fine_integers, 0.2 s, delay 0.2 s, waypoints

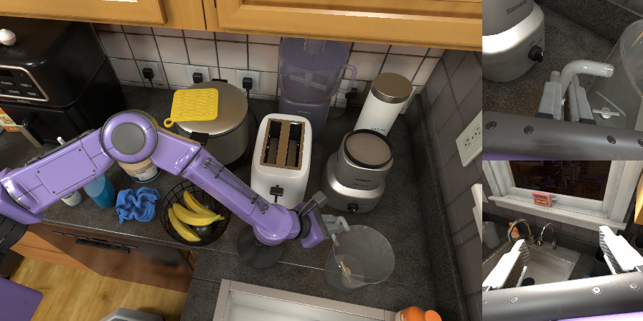R 500 -377 512, 87 44 -20, 48 -86 16, 94. L 722 456 102, 76 36 -53, 43 -90 0, 11. Camera 568 117 815, -14 56 -81, 98 19 -4
50022,-37719,51181,-21792,-7151,-18507,9400,72185,45609,10157,-25133,-5687,-13895,1128

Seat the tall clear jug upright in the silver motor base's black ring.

50056,-37754,51175,-21788,-7151,-18508,9400,72009,46288,22818,-24280,-7120,-13518,0
